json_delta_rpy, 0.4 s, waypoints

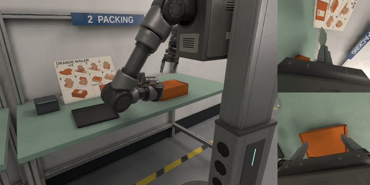R 543 -36 161, 13 20 -97, 18 -97 -18, 109. L 465 252 143, 98 1 -18, 17 4 98, 0. Base. Camera -543 632 434, 88 -35 -32, -38 -92 -3

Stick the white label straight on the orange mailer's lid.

{"right": {"position": {"x": -0.2, "y": -0.1, "z": 0.0}}, "left": {"position": {"x": -11.0, "y": -153.5, "z": 0.5}, "rotation": {"roll": 0.0, "pitch": 0.0, "yaw": -0.5}}, "base": {"forward": -0.1, "left": 0.0, "turn_left": 0.0}}
